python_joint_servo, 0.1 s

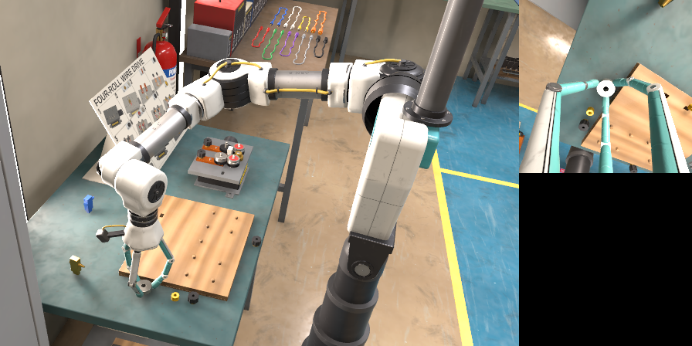R joints 81 1 -102 74 -96 76 -21, 462 163 20, 0 0 -100, 10 -99 0, 31, tips 0 -21 199, 20 12 199, -19 11 199. Torso joints 433. Camera 85 879 918, 17 -80 -57, -95 -29 12
arm.servo_j([1.413, 0.016, -1.777, 1.292, -1.681, 1.328, -0.365])
arm.gripper.move(0.031)
arm.move_thumb(0.000, -0.021, 0.199)
arm.move_index(0.020, 0.012, 0.199)
arm.move_middle(-0.019, 0.011, 0.199)
torso.move(0.433)

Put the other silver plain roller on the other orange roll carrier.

arm.servo_j([1.465, 0.125, -1.758, 1.422, -1.658, 1.357, -0.364])
arm.gripper.move(0.016)
arm.move_thumb(0.000, -0.011, 0.197)
arm.move_index(0.007, 0.003, 0.195)
arm.move_middle(-0.005, 0.003, 0.195)
